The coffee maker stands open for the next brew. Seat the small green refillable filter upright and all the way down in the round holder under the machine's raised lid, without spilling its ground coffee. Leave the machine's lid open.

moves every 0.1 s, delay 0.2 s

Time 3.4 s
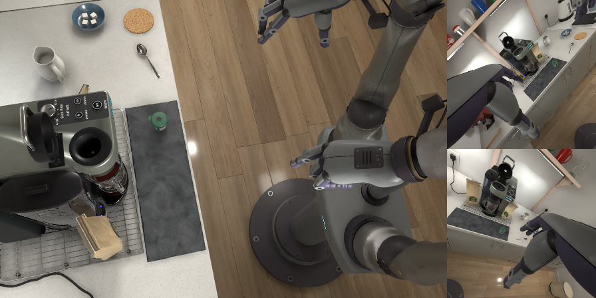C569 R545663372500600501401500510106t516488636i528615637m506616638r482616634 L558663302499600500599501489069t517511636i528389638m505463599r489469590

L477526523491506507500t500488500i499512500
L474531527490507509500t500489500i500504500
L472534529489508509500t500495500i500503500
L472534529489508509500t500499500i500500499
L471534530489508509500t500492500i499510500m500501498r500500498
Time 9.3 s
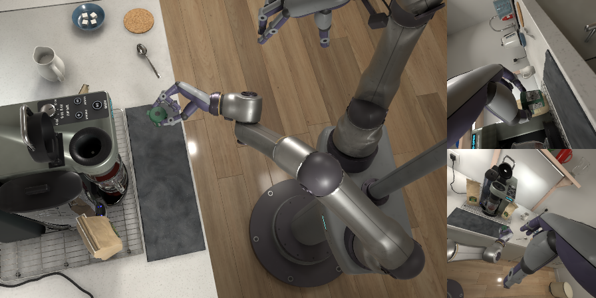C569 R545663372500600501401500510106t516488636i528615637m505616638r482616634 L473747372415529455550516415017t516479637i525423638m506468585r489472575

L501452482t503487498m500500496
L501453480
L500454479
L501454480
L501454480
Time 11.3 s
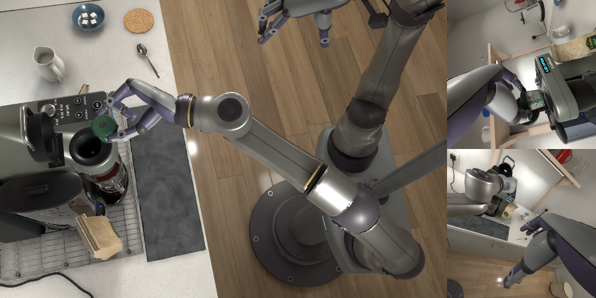C569 R545663372500600501401500510106t516488636i528615637m505616638r482616634 L456679331416529455550515415017t516479637i525423638m505468579r489472571

hold
L494501497
L488502494
L484504492500501500500
L484504491
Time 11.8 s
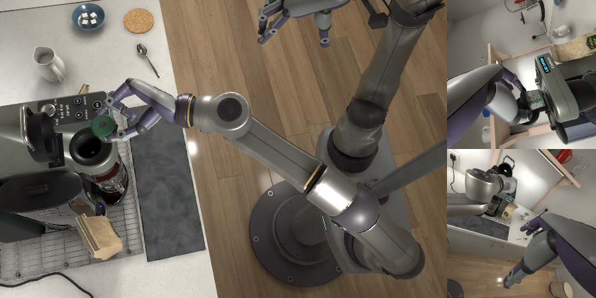C569 R545663372500600501401500510106t516488636i528615637m506616638r482616634 L454679330416529455551515415017t516479637i525423638m506468579r489472571

L484508491
L487511493
L492515495
L497515498
L500514499
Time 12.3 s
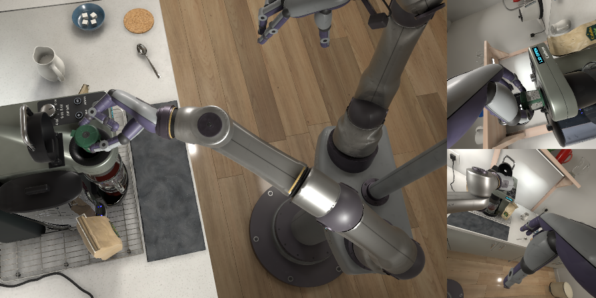C569 R545663372500600501401500510106t516488636i528615637m506616638r482616634 L446683327415529456550515415017t516479637i525423638m506468579r489472571

L500512500
L500509501
L500507500
hold
L500501500
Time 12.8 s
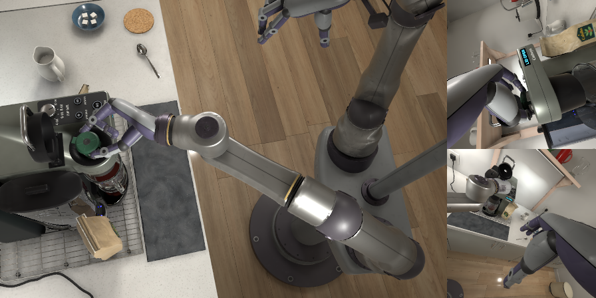C569 R545663372500600500401500510106t516488636i528615637m506616638r482616634 L446690326415529456550515415017t516479637i525423638m505468579r489472571

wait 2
Lt501494499i499506499
L500499500t499500500i500501500
L500498500t500501500i500499500
L500497500t500501500i500498500
L501494501t500502500i500498500
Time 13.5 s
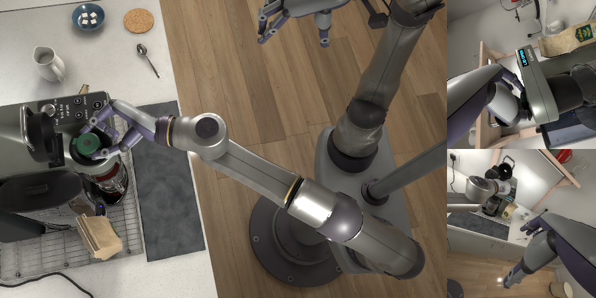C569 R545663372500600501401500510106t516488636i528615637m505616638r482616634 L446690326415529456550515415018t516480637i525422638m505468579r489472571

L503490502t500503500i500497500
L509484505t500508500i501491500m500499508r500500507
L515480508t500512500i501486500m500498512r500499510
L526480514t500509500m500497515r500499510
L534485519m500497510r500498510
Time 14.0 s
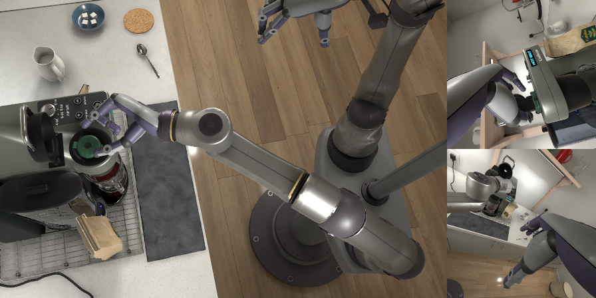C569 R545663372500600501401500510106t516488636i528615637m506616638r482616634 L449683328415529456550515415031t516488637i526412638m506468585r489472576

L537486520m500497507r500498508
L533489518t501500500i500499500m500498504
L527491514m500499503
L521494512r500500501
L511497506
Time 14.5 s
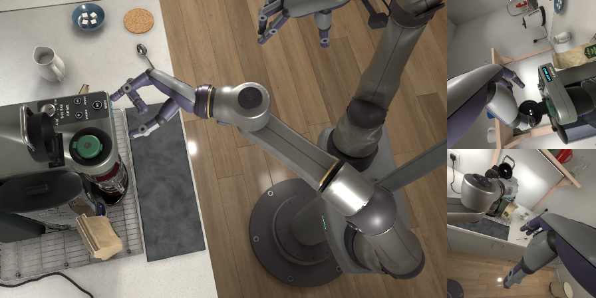C569 R545663372500600500401500510106t516488636i528615637m505616638r482616634 L467676337415529456550516415041t516493637i526406638m505464597r489469587

hold
hold
L500500500
hold
hold
hold
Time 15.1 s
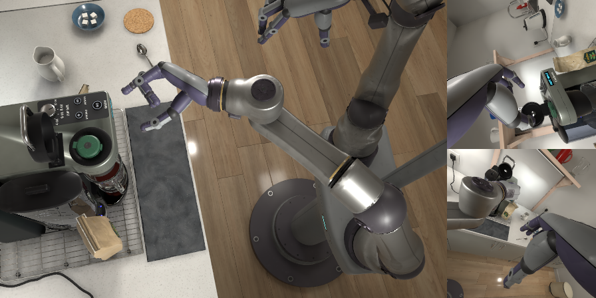C569 R545663372500600501401500510106t516488636i528615637m505616638r482616634 L470676339415529456550515415041t517493637i526406638m505464598r489469588

hold
hold
hold
hold
hold
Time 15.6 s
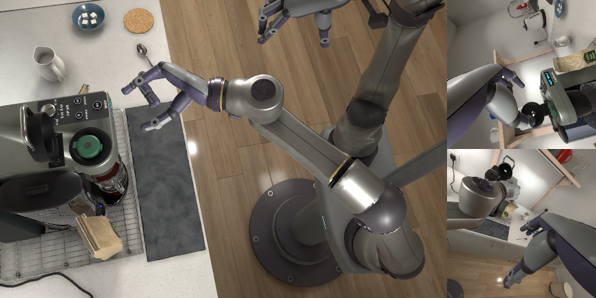C569 R545663372500600501401500510106t516488636i528615637m505616638r482616634 L470676339415529456550515415041t517493637i526406638m506464598r489469588

hold
hold
hold
hold
hold
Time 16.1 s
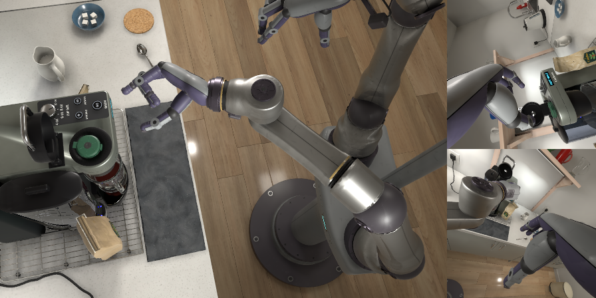C569 R545663372500600501401500510106t516488636i528615637m505616638r482616634 L470676339415529456550515415041t517493637i526406638m505464598r489469588

done
